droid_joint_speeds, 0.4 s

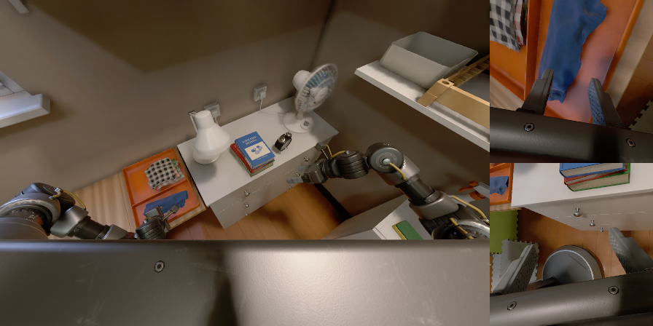R joints 22 47 -30 118 -69 -17 84, 433 -209 249, 23 60 -76, 69 -65 -30, 90. L joints 43 47 -139 112 64 -75 1, 318 380 78, 51 29 -81, -70 -41 -58, 44. Torso joints 943. Base. Head 0 58. Camera 120 -1 844, 53 0 -85, 0 -100 0

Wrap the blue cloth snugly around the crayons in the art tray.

[0.00, 0.00, 0.00, -0.03, 0.01, 0.01, -0.03, 0.18, -0.21, 0.59, 0.74, 0.37, -1.27, 0.15, 0.50, 0.52, 0.003, 0.000, 0.000, 0.000, 0.00, 0.00]
